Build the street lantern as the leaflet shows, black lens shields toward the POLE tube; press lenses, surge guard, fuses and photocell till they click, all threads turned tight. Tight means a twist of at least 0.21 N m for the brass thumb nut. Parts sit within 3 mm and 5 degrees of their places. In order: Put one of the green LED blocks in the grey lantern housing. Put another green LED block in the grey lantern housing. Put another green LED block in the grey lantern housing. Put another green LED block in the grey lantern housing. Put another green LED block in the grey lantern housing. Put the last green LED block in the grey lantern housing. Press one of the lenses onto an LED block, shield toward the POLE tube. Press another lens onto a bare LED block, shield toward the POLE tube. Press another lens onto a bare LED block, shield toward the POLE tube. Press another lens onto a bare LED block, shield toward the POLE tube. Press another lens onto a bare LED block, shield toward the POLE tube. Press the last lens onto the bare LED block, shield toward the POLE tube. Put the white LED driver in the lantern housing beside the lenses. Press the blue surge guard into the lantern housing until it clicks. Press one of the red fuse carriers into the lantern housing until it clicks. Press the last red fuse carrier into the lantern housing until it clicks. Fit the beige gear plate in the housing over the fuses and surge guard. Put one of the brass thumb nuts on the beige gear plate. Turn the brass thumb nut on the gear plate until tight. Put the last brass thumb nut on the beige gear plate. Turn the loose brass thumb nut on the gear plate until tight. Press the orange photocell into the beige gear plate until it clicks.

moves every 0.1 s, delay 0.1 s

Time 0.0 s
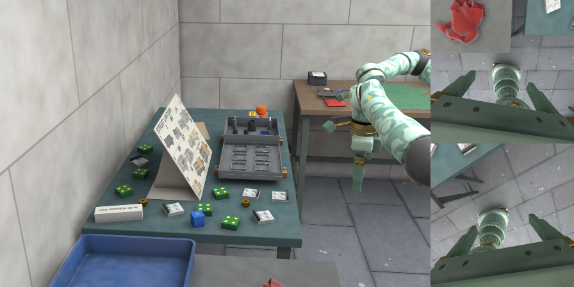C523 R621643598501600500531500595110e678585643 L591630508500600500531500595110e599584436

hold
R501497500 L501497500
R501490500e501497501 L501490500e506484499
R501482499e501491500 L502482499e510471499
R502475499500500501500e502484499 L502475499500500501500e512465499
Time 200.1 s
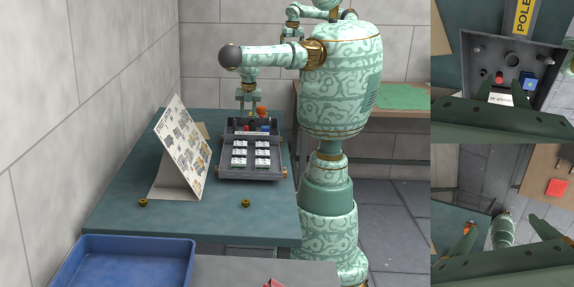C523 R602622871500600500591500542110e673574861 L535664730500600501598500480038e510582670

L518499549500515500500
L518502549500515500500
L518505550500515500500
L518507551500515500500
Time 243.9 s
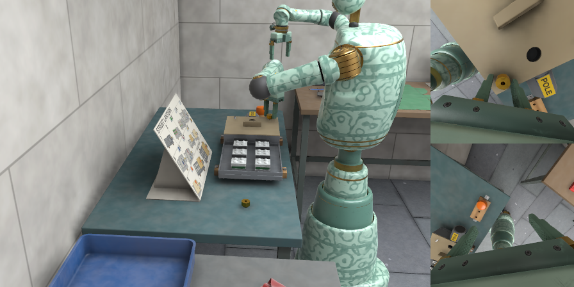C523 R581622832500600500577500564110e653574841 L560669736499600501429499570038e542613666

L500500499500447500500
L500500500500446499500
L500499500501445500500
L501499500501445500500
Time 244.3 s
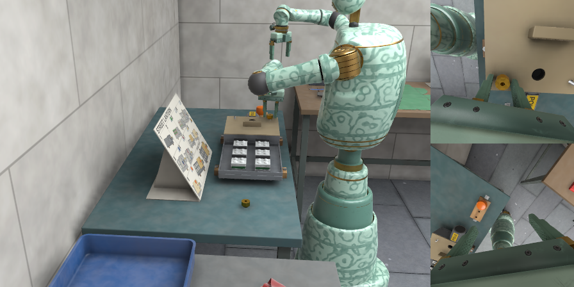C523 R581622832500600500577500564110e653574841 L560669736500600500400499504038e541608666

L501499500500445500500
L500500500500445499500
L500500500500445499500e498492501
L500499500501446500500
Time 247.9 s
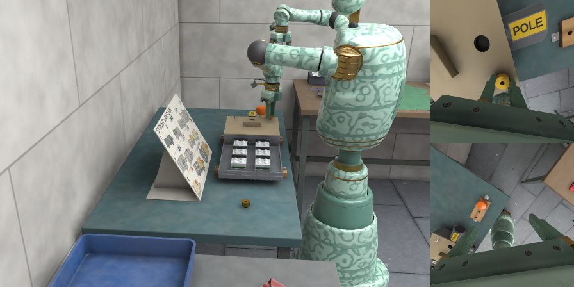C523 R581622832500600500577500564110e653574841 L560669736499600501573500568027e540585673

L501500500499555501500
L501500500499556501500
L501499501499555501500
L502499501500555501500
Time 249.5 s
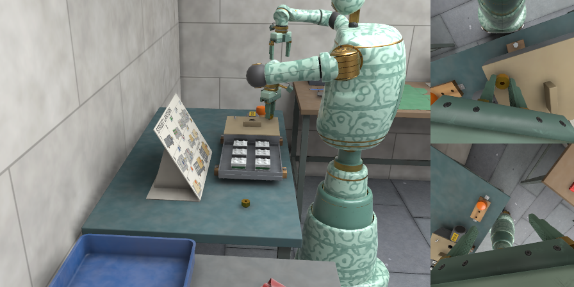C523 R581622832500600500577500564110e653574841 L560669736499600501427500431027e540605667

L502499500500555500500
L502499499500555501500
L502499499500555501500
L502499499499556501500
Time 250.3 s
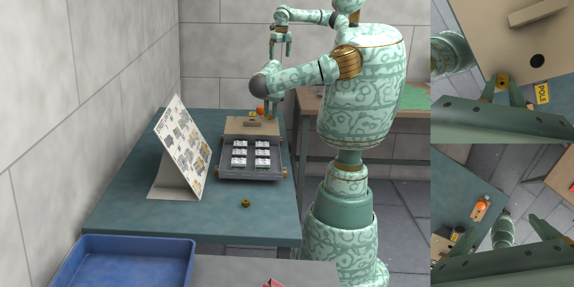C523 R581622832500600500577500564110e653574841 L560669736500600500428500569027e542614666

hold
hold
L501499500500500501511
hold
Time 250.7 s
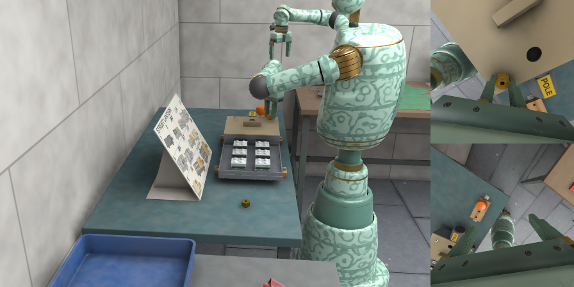C523 R581622832500600500577500564110e653574841 L560669736500600500432500573027e542614666

hold
hold
L499500499500496500500
L500500499500478500500
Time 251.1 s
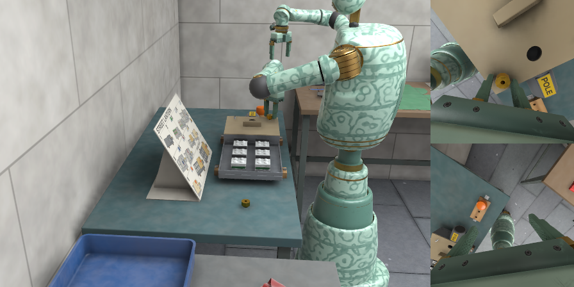C523 R581622832500600500577500564110e653574841 L560669737499600500431499573038e542614666

L500500499500458500500
L501499500501448500500e497492501
L500499500501446500500
L500499500500445499500
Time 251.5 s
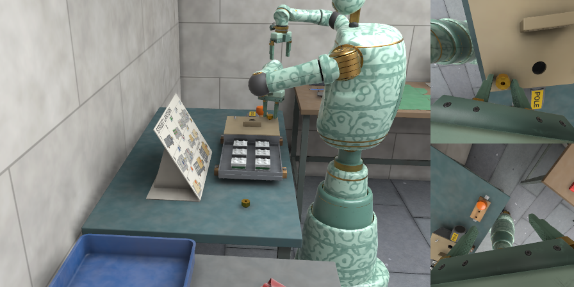C523 R581622832500600500577500564110e653575841 L560669736499600501403499523038e541610667

L500500499500444499500
L501500500500445500500
L501500500500445500500
L500499500501446500500
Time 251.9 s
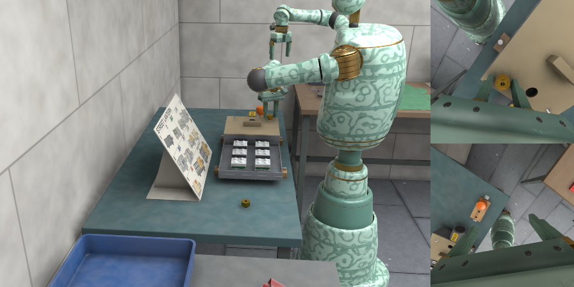C523 R581622832500600500577500564110e653575841 L560669737499600500415499447038e540605668

L500499499501445500500
L500500499500445500500
L500499500500446499500e499491501
L501499500500445499500
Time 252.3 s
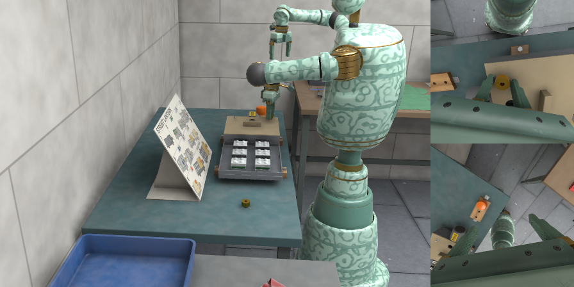C523 R581622832500600500577500564110e653574841 L560669736499600501478500402038e539600668

L501500499500446500500
L501500499500445500500
L500499500500446500500
L500499500500445500500
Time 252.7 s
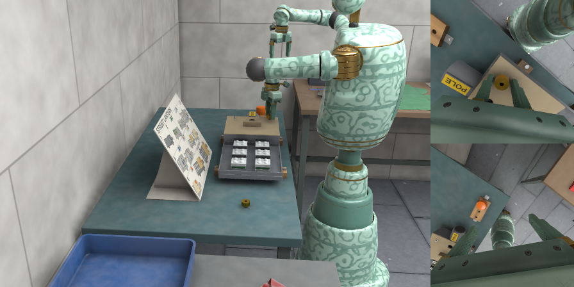C523 R581622832500600500577500564110e653574841 L560669736499600501553501415038e539595670

L500500500500445500500
L500500500501444500500
L500500499501445500500
L501499499500446500500
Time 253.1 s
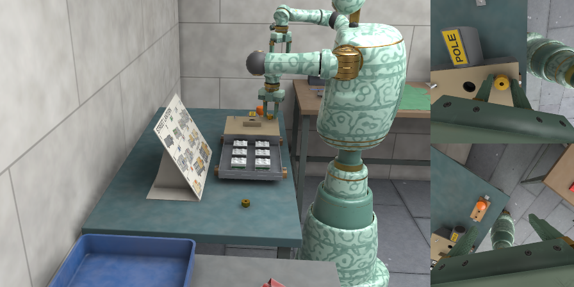C523 R581622832500600500577500564110e653574841 L560669737498600501598502478038e539590671

L501499500500446499500
L500499500501445499500
L500500499501445500500e501490502
L501500499500445500500
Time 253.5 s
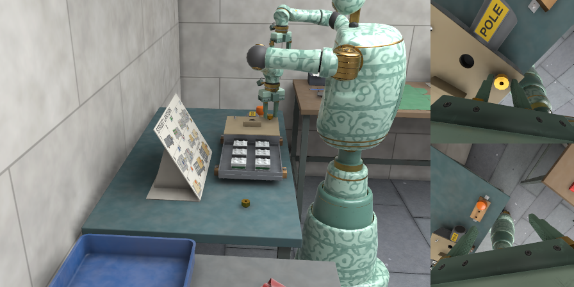C523 R581622832500600500577500564110e653574841 L560669737499600501585501553038e540585673

L501499500500445500500
L500499500500444500500
L500499500501448500500
L500500499501467499500
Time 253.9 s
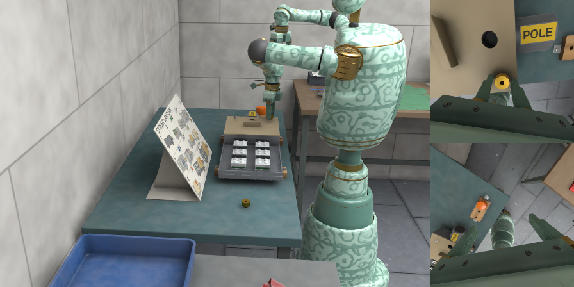C523 R581622832500600500577500564110e653574841 L560669736498600500522500597038e541579676

hold
L500499499500498500500
L501499500500500500462
hold
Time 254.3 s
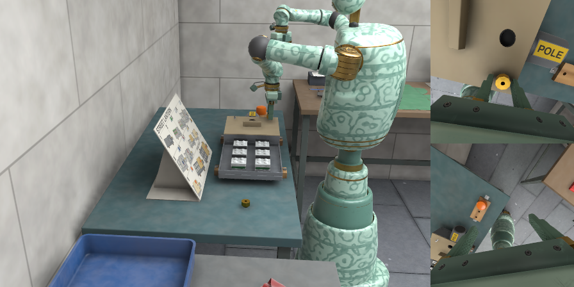C523 R581622832500600500577500564110e653574841 L560669736499600501502499600038e541579676

L500500500
hold
L500500499500504500500
L500500499499522500500
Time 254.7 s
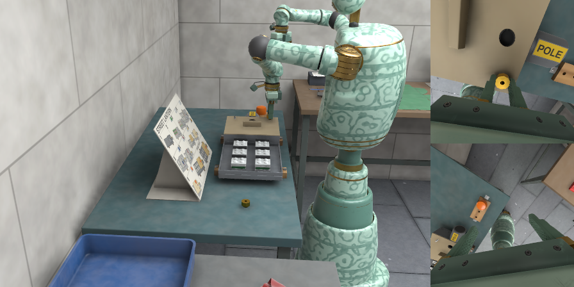C523 R581622832500600500577500564110e653574841 L560669737499600501503499600027e541579676

L500500500499542500500
L500500500500553501500
L500500500500555501500
L500500500499554501500
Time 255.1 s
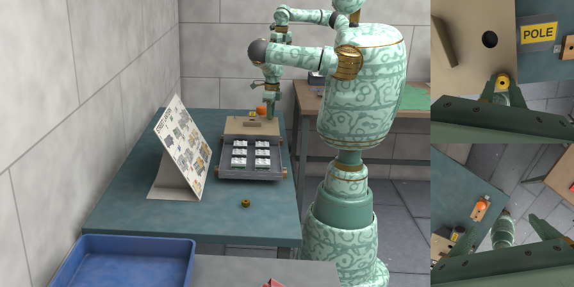C523 R581622832500600500577500564110e653574841 L560669736499600501550500587027e540582674

L500500500500555501500
L501500501500555501500
L501500501500555501500
L501500501500555501500
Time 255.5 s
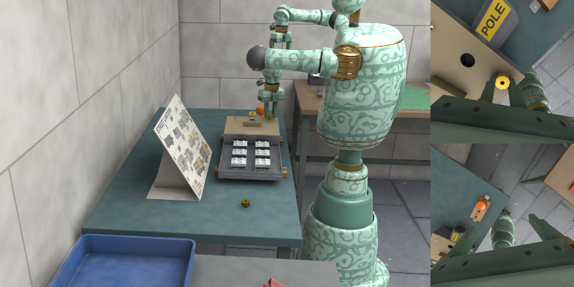C523 R581622832500600500577500564110e653574841 L560669736499600501598501518027e539589671

L501500501500555501500
L502500501500555501500
L502500501500555501500
L502500501500554501500
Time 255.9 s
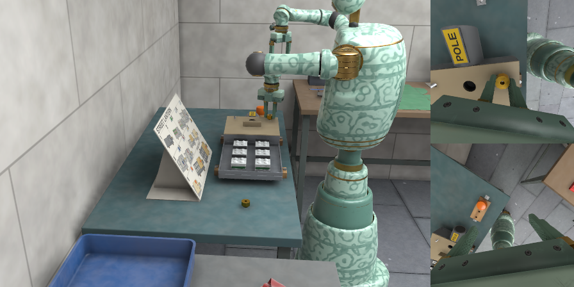C523 R581622832500600500577500564110e653574841 L560669736500600501582501443027e539594669

L503500501500555501500
L503500501500555501500
L503500501500554501500
L503500501500554500500
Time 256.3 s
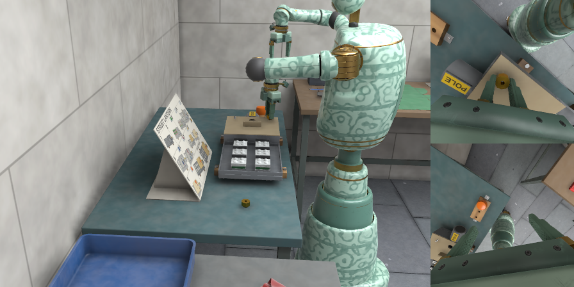C523 R581622832500600500577500564110e653574841 L559669736499600500517500402027e539599669

L503500500500555500500
L503500500500555500500e502516497
L503500500500555500500
L503500500500555500500
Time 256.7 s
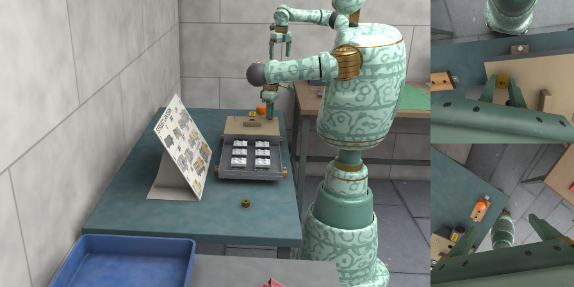C523 R581622833500600500577500564110e653574841 L560669737499600500443500418027e540605667

L503500499500555500500
L503500499500555500500
L502500499500555501500
L502500499500555501500
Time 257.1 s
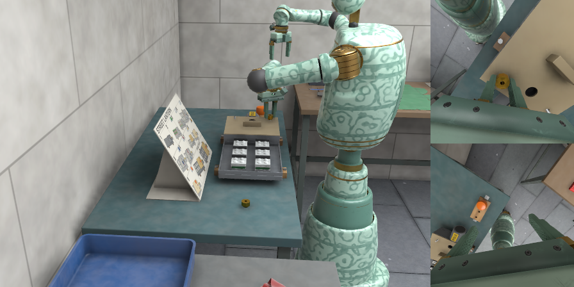C523 R581622833500600500577500564110e653574841 L560669737500600501402500482027e541609667

L502500499499554501500
L501500499499555501500
L501500499500552501500
L501500499500533501500
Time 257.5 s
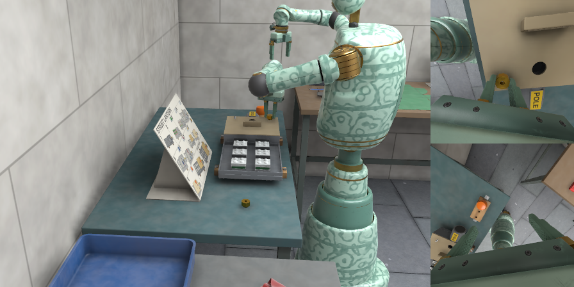C523 R581622832500600500577500564110e653574841 L560669737500600500418500557027e542613666

L501500499500513501500
hold
hold
L500500499500500501511
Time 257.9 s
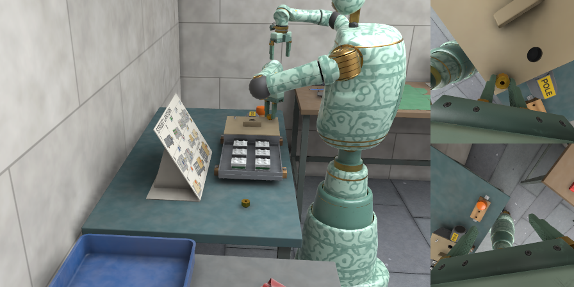C523 R581622832500600500577500564110e653574841 L560669737500600500431500572027e542614666

hold
hold
L501499500
L501499500500496500500
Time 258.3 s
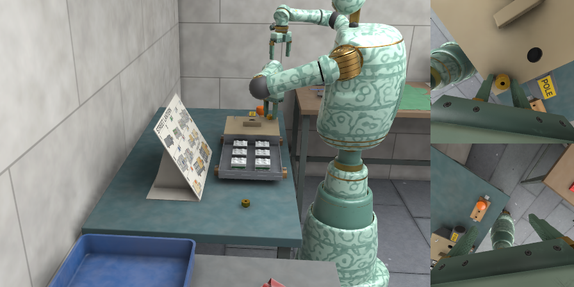C523 R581622832500600500577500564110e653574841 L560669736499600500431499572038e542614666

L500499500500478500500
L500499500500458500500
L500500500500448500500e498493501
L501500500501445500500
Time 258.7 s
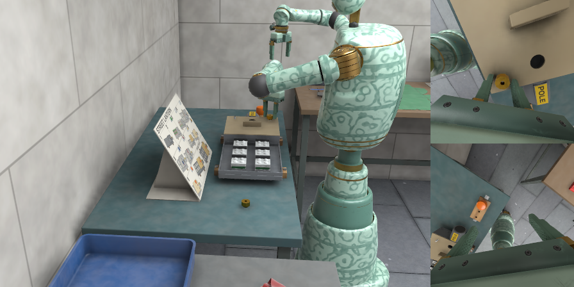C523 R581622832500600500577500564110e653574841 L560669736499600500408499540038e542611667

L501500500501444500500
L500499499501445500500
L500499499500445499500
L500500499500445499500
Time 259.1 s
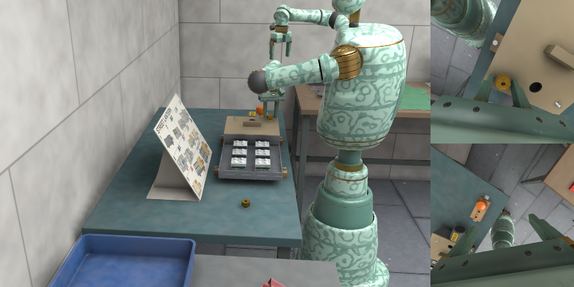C523 R581622832500600500577500564110e653574841 L560669736499600501407499464038e540607667

L500500500500444500500
L501499500500445500500
L501499500501445500500
L500499500501445500500
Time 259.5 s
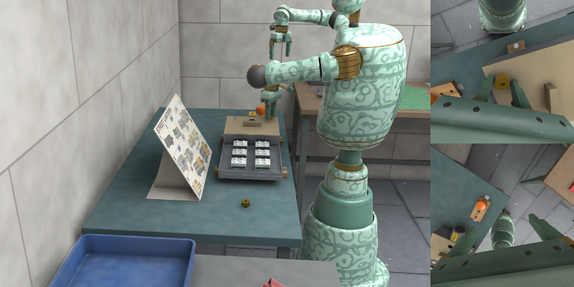C523 R581622832500600500577500564110e653574841 L560669736499600501460500408038e540602668

L500500499500446500500
L500500500500446499500
L501500500500445499500
L501499500500445500500
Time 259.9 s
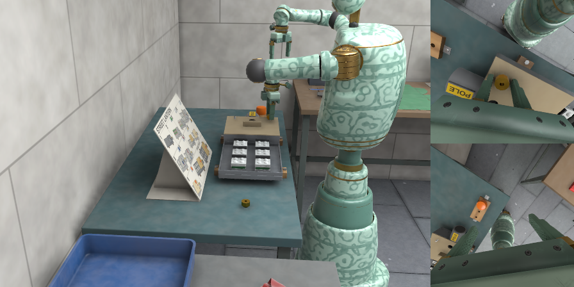C523 R581622832500600500577500564110e653574841 L560669737499600501537501407038e539597669

L501499499500446500500e500491503
L500499499501445500500
L500500499501445500500
L500500500500445500500
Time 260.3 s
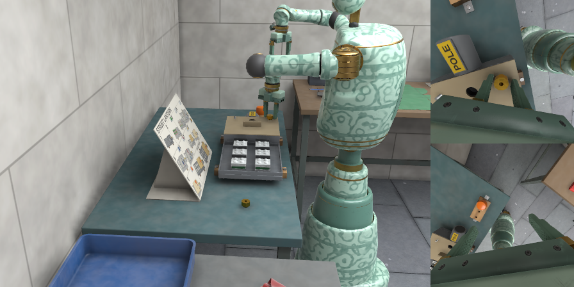C523 R581622832500600500577500564110e653574841 L560669736498600501592502461038e539592670

L501500500500446499500
L500499500500446499500
L500499499500445500500
L500499499500446500500
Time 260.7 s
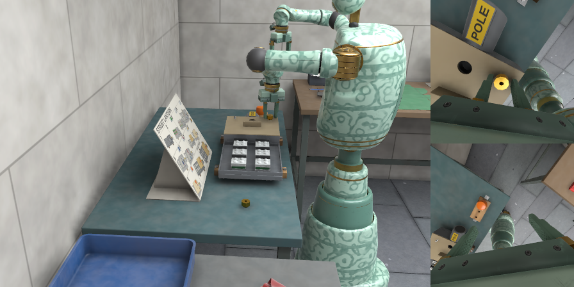C523 R581622832500600500577500564110e653574841 L560669737499600500593501537038e540587673

L501499500501445500500
L501500500501445500500
L501500499500445500500
L500499499500449500500
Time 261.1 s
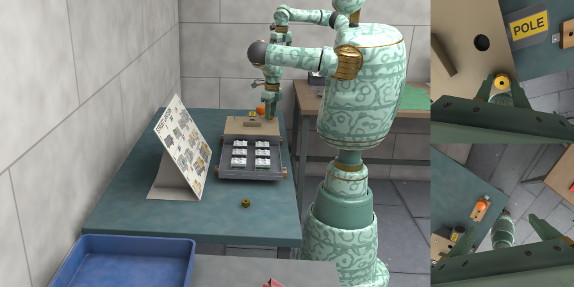C523 R581622832500600500577500564110e653574841 L560669736499600500539500592038e541581675

L500499500500467500500
hold
hold
L500500500501500500462
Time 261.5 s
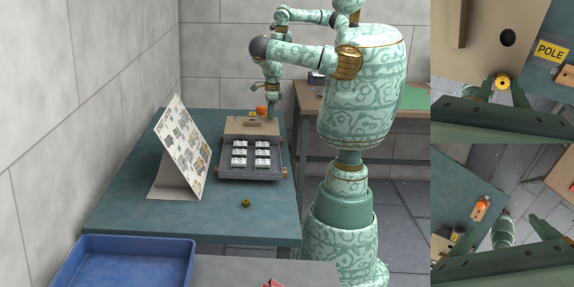C523 R581622832500600500577500564110e653574841 L560669736499600500501500600038e542579677

hold
hold
hold
L500500499500504500500
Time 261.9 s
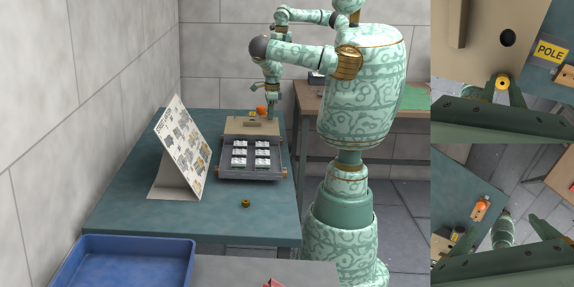C523 R581622832500600500577500564110e653574841 L560669737499600500501500600027e541579676

L500500499500522500500
L500500499500542500500
L500500500500553500500
L501500500500554500500
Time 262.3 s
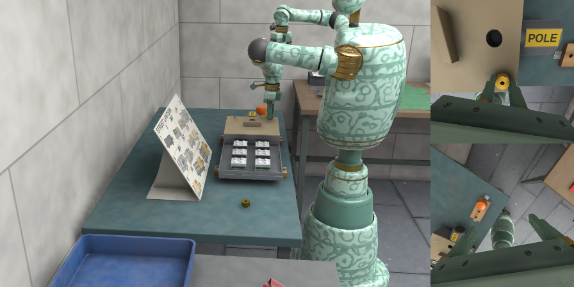C523 R581622832500600500577500564110e653574841 L560669736499600501549500587027e540582674

L501500500500554500500
L501500500499555500500
L501500501499555500500
L501500501500555501500
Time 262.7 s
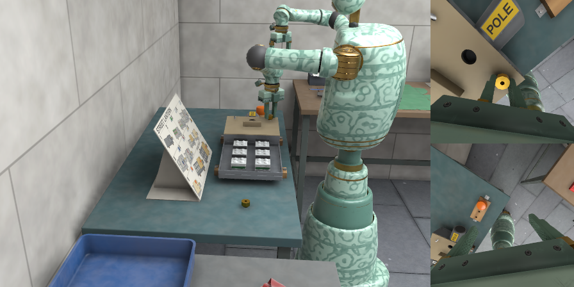C523 R581622832500600500577500564110e653574841 L560669736499600501596501528027e539588672

L501500501500555501500
L501500501500556501500
L502500501500555501500
L502500501500555501500
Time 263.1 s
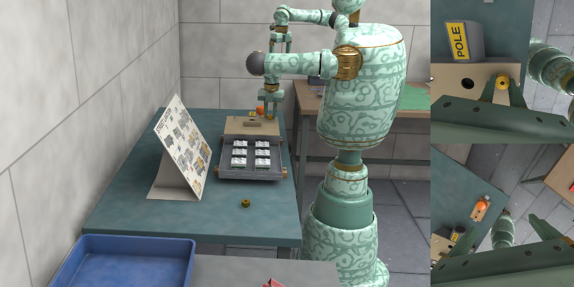C523 R581622832500600500577500564110e653574841 L560669736500600501588501452027e539593670

L502500501500555501500
L502500501500555501500e501515497
L502500501500555501500
L503500501500555501500
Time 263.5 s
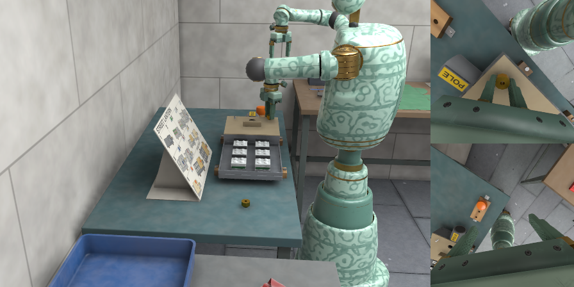C523 R581622832500600500577500564110e653574841 L560670736500600501528501404027e539599668

L503500500500556501500
L503500500500556501500
L503500500500554500500
L503499500500554500500
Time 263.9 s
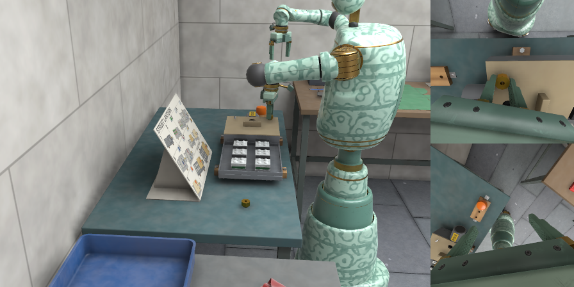C523 R581622832500600500577500564110e653574841 L560670736499600501452500412027e540603668

L503499500500555500500
L502499500500555500500
L502499499500555500500
L502499499500555501500
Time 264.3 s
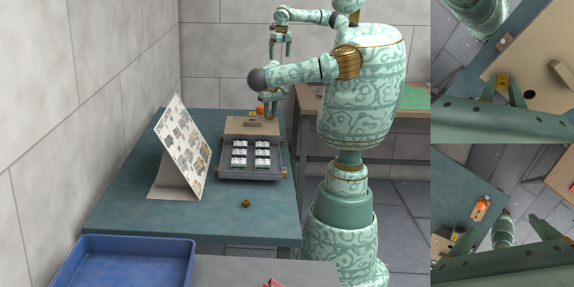C523 R581622832500600500577500564110e653574841 L560670737500600501404500472027e541608667

L502499499499555501500e503513499
L502499499499555501500
L501499499500555501500
L501499499500550501500
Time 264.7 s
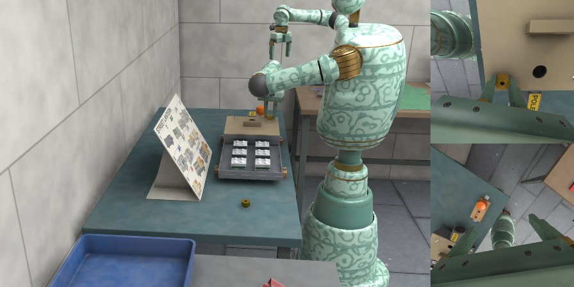C523 R581622833500600500577500564110e653574841 L560670737500600500413500549027e542613666

L501499499500533501500
hold
hold
hold
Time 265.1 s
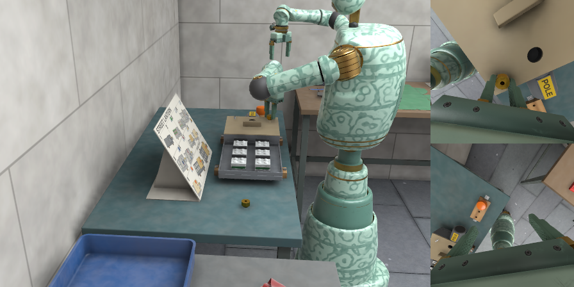C523 R581622832500600500577500564110e653574841 L560670736500600500431500572027e543615666

L501499500500500501511
hold
hold
L500500499
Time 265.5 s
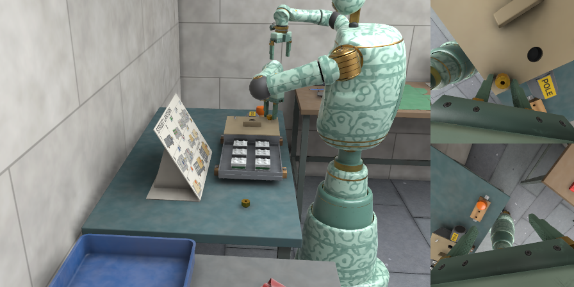C523 R581622832500600500577500564110e653574841 L560670736499600500431499572038e543615666

L500500499500488500500
L500500499500467500500
L500499500500451500500
L500499500501446500500
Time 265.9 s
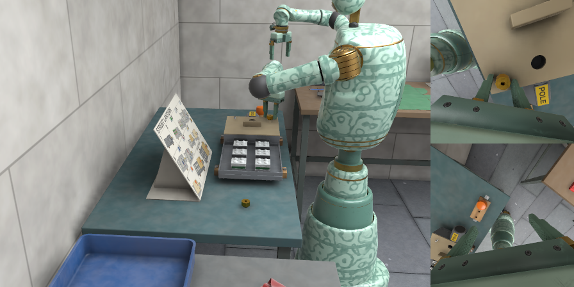C523 R581622832500600500577500564110e653574841 L560670736499600500408499539038e542612667

L501500500501446500500
L501500500500445499500
L500499500500445499500
L500499500500445500500e498492501
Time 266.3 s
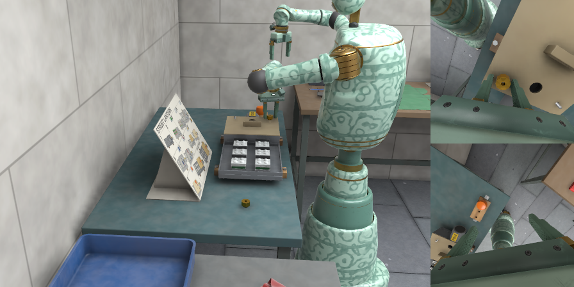C523 R581622832500600500577500564110e653574841 L560670736500600500407500463038e541607667

L500499499501445500500
L501500499501446500500
L500500500500446500500
L500500500500445500500
